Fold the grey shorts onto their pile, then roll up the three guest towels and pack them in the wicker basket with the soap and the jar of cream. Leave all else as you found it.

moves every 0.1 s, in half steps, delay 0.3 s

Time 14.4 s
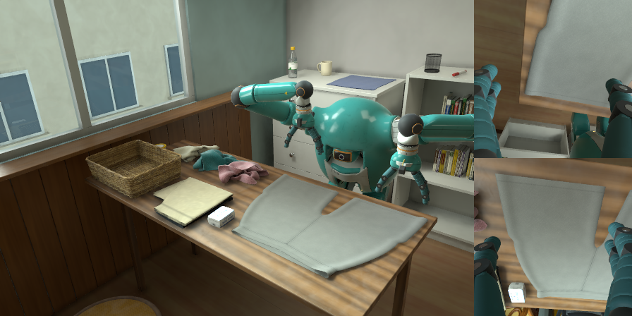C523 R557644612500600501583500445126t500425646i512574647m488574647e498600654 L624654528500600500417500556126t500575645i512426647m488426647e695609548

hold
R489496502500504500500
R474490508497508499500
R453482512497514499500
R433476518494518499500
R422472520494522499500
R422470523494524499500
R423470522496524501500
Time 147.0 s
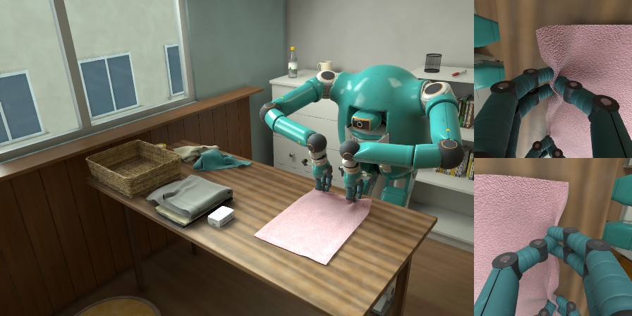C523 R576682594524593529560463571000t500497643i512502645m488501645e529617642 L600681572524593529441537429000t500510645i512493646m488493647e656624532

R487500484524500482500 L486500483523500480500e458492516
R490500488517500486500 L488500486517500486500e464486511
R494500494509500492500 L494500494508500495500e483492507
Rt500501500i500499500m500499500 L500500500
Rt500498501i500501501m500501501
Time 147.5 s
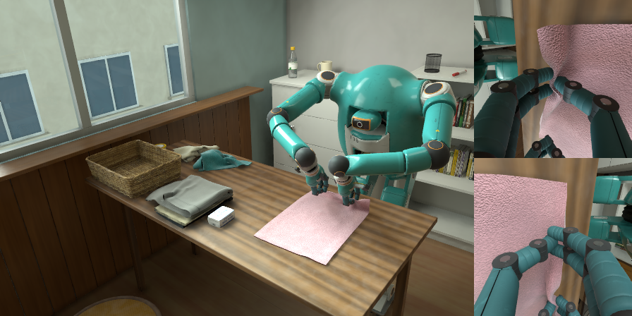C523 R573682590540578548550437560000t500497643i512502645m488501645e537621633 L596681569540578548450563440000t500510645i512493647m488493647e646624536

hold
Rm500501500
Rt500499500
hold
hold
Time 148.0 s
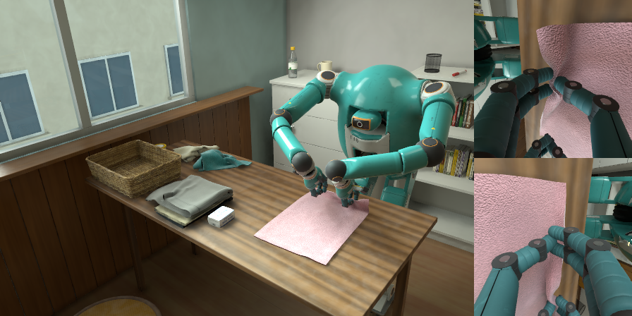C523 R572682590542576550549435558000t500496644i512503646m488502646e537621633 L596681568541577550451564441000t500510645i512493647m488493647e646624536

R502496503494500506500t500498500i500501499m500501500 L500498500497500502500
R504492507488500510500t500492501i500508501m500508502 L500492500490500507500
R508484512481500515500t500480502i500520502m500521502 L500486500486500512500
R510480515476500518500t500473501i500525501m500528501e464470533 L500484500481500515500
R510480515474500522500t500479500i500522500m500522500e464466533 L501484502479500516500
R508480516475500521500e470470531 L501484502480500518500
R511480517474500519500t500496500e474472529 L500484500480500518500
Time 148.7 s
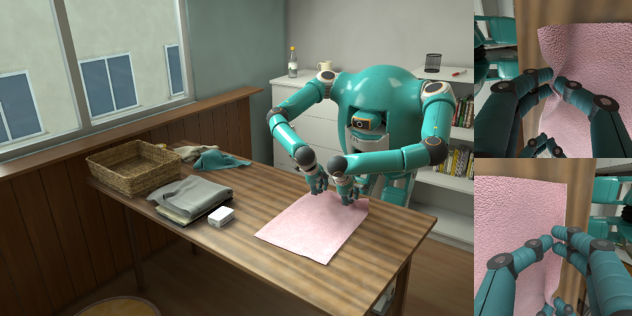C523 R573679592534584541554446565014t500483645i512514647m488514647e531617639 L596679568536583543447556437000t500510645i512493647m488493647e649620534

R511476517473500520500i500502500 L499480498479500516500
R512480518474500519500 L503484501479500516500
R511480517474500519500t500501501i500499500m500499500 L501484502479500516500
R511480517475500521500 L500484500479500516500
R510480515474500522500 L500484500479500516500
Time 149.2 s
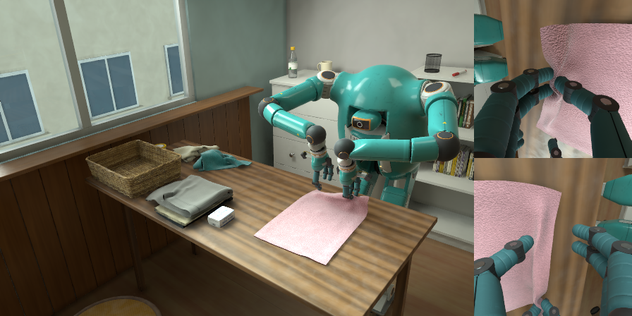C523 R576674596516597519562475574047t500467645i512531647m488531647e524609647 L595675568522594526440534428000t500510645i512493646m488493647e655615530

R510480515474500522500 L501484502480502518500
R509482518475500521500 L501486502482502517500
R507486514481500515500 L500488500484500513500
R507490510486500512500 L500490500488500508500
R503494505493500507500 L500494500493500504500
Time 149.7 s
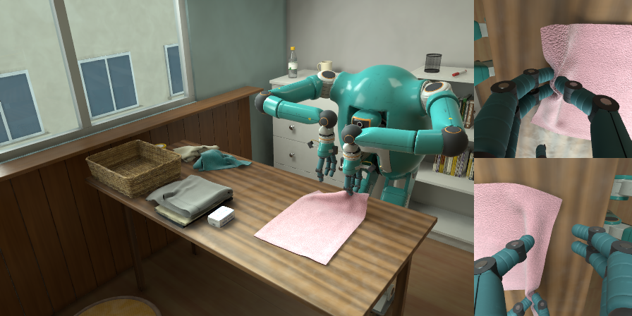C523 R578669600495600495564506577045t500468646i512530647m488531647e523604649 L595670567506600508436510424000t500510646i512494646m488494646e659611528

hold
hold
hold
hold
hold
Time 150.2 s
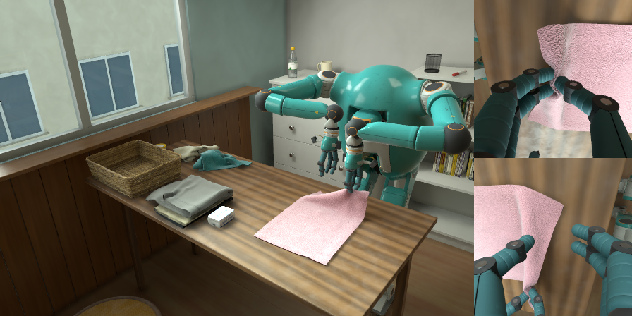C523 R579667601488598486563518575045t500468646i512530647m488531647e523603648 L595669567500600500436500424000t500510646i512494646m488494646e659609528

hold
R503508493494506506500t500497500i500503500m500503500
R507516488487514513500
R508520487485516517500
R507520486483516518500
R507520486482516517500
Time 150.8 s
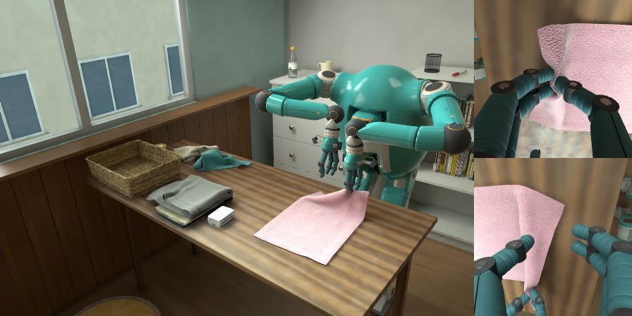C523 R579669600483597483566524571048t500467646i512532647m488532647e524605646 L595669567500600500436500424000t500510646i512494646m488494646e659609528

R507520486484516515500
R507520486485516517500
R509518485485516517500e538506456
R510518486485516517500e542492451
R507520486485516517500e543488453
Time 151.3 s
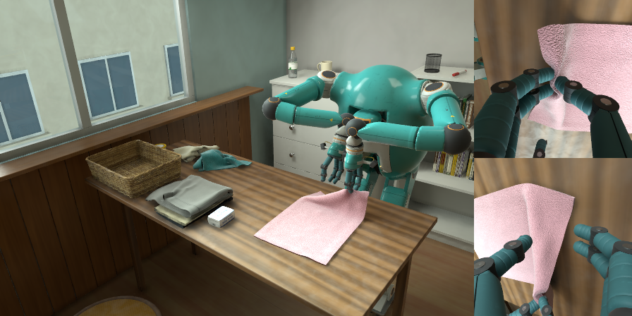C523 R581674596464590474570544556050t500466646i512533647m488533647e532611636 L595669567500600500436500424000t500510646i512494646m488494646e659609528

R503528491488514515500e540492459
R499530496490512511500e536492467
R497534499494512509500e533494471
R496530498496510508500e533494474
R489520495496506505500e518486483
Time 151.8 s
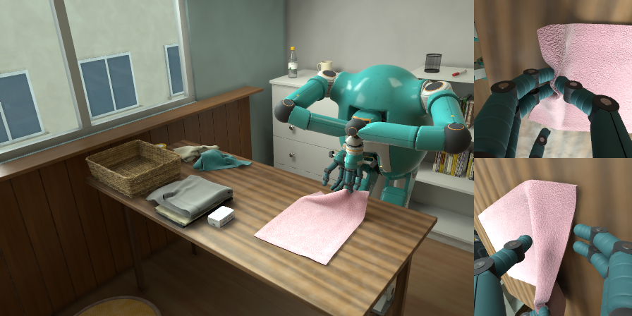C523 R581680593448580470569560541050t500466646i512533647m488533647e543609624 L595669567500600500436500424000t500510646i512494646m488494646e659609528

R482506490e502480496
R476500489e489482505
R475498488
R478502488
R478500488
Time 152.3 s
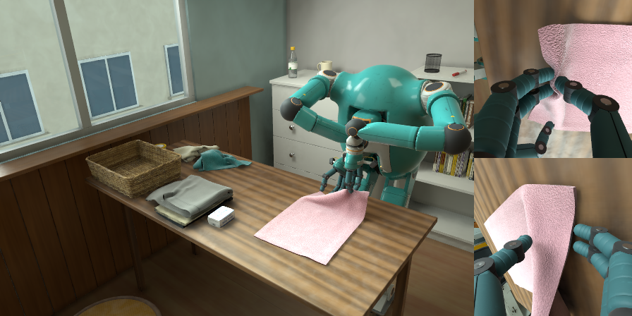C523 R577685591443577470568564535050t500466646i512533647m488533647e546605621 L595669567500600500436500424000t500510646i512494646m488494646e659609528

R476500489
R477500491
R484500501
R490500511
R492500517
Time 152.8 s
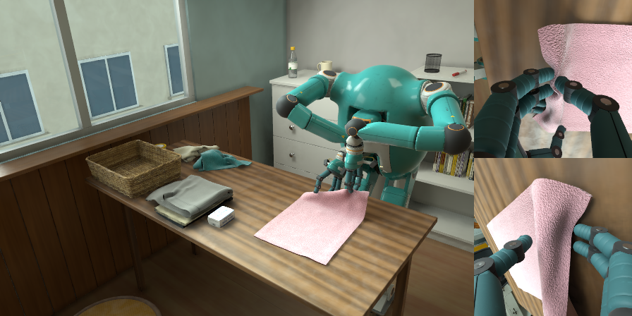C523 R571685588443577470568564535050t500466646i512533647m488533647e542603624 L595669567500600500436500424000t500510646i512494646m488494646e659610527

R490500518
R492500517
R494500516
R495500511
hold
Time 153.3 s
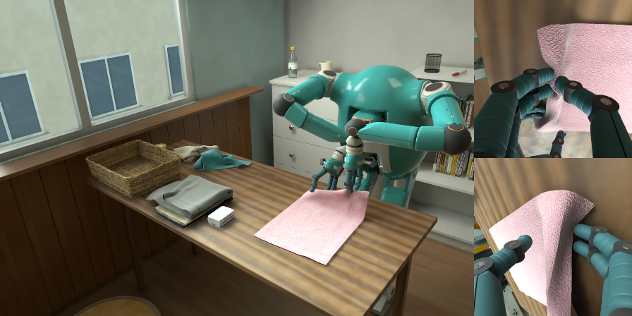C523 R569685592444577470568564535050t500466646i512533647m488533647e539603626 L595669567500600500436500424000t500510646i512494646m488494646e659610528

hold
hold
R504500502502500499500 L506496506498500501500
R508500504505498497500 L510490512495500503500
R512500507506496494500 L516482521492500505500
R514500507504494492500 L519478526493500507500
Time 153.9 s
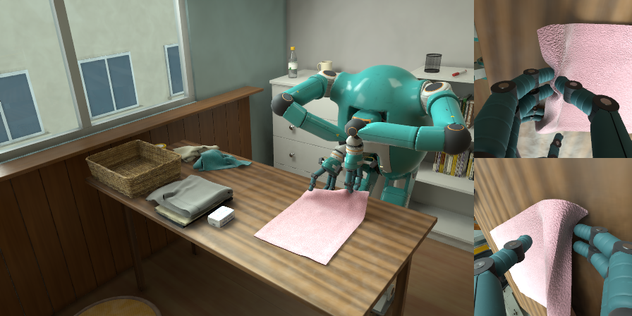C523 R568685594444577470568564535050t500466646i512533647m488533647e538603627 L595669567500600500436500424000t500510646i512494646m488494646e659609527

R515500509505494489500 L523478528493500507500
R517500511507494488500 L523478528490500507500
R515500512508494490500 L524476530490500507500
R514500510506494491500 L521478529492500505500
R512500507504496492500 L517482522493500504500
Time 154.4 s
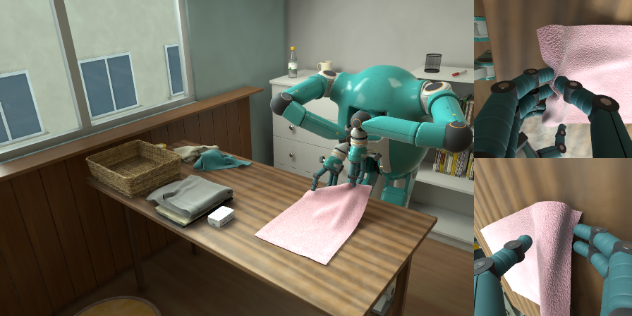C523 R572685596451582472571557541050t500466646i512533647m488533647e537601628 L600664573494600493436491424000t500511646i512494646m488494646e659607527

R509500506503498493500 L513486516495500503500e494486502
L508494509e498490501
Le500496500
hold
hold
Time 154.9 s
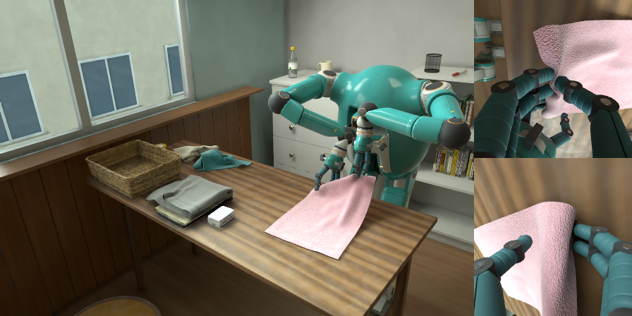C523 R575685598458587474573550546050t500466646i512533647m488533647e536600630 L605659579489598486437482425000t500511646i512494646m488494646e657604528

hold
hold
hold
R491496508503496498500 L496488493499500503500
R480494520506492494500 L491476487498500504500
R467488529508488487500 L487462480495500503500
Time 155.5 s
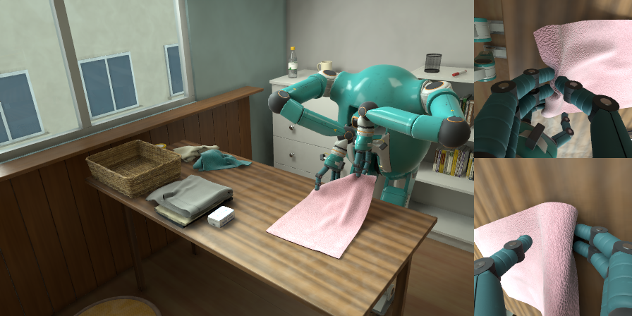C523 R575685598458587474573550546050t500466646i512533647m488533647e536601630 L605659579489599487437483425000t500511646i512494646m488494646e657604528

R458484535512486485500 L484454475495500503500
R457478533511486483500 L481448472496500505500
R463478524510486482500 L483450470494502506500
R467474515506486477500 L483450470493502504500
R466470510502488474500 L480448470493500504500
